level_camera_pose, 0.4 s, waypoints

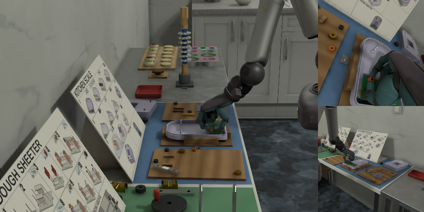R 155 608 1491, -5 100 3, -95 -5 32, 1, tips 18 34 106, 18 57 107, 7 44 64, -10 42 58, -22 41 53. Base. Camera 641, -1 33 94, 100 2 0
R539652623495600503405495532001t500500500i500500500m500500500r500500500l500500500 B500500500

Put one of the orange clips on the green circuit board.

R539652623495600503405495532008t500495501i499504500l501500500
